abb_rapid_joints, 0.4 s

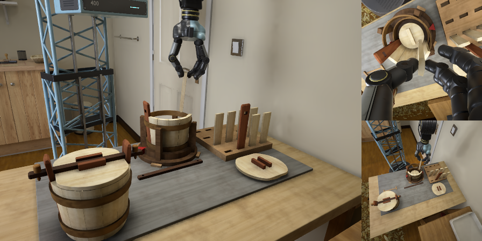R joints -27 45 -24 125 46 20 -79, 559 49 329, -3 -4 -100, 72 69 -5, 7, tips 0 -17 177, 30 37 178, 0 14 178, -30 36 178. Torso joints 865. Base. Camera 1130 -682 471, -59 73 -34, 77 63 3
MoveAbsJ [-27.0,45.3,-23.6,125.0,46.5,20.5,-78.8], vmax, fine, tool0;
g_MoveTo 6.8;
Set_thumb [0.0,-16.5,176.8];
Set_index [30.3,36.6,177.9];
Set_middle [0.0,13.5,177.5];
Set_ring [-30.3,36.0,178.2];
Set_torso [865.2];
Set_base [0.0,0.0,0.0];

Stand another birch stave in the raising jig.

MoveAbsJ [-22.4,53.3,-16.9,120.6,51.6,15.1,-82.5], vmax, fine, tool0;
g_MoveTo 0.0;
Set_thumb [0.0,-8.2,174.0];
Set_index [30.3,36.8,178.5];
Set_middle [0.0,1.7,172.5];
Set_ring [-30.3,36.9,177.9];
Set_base [-0.1,-0.2,0.0];
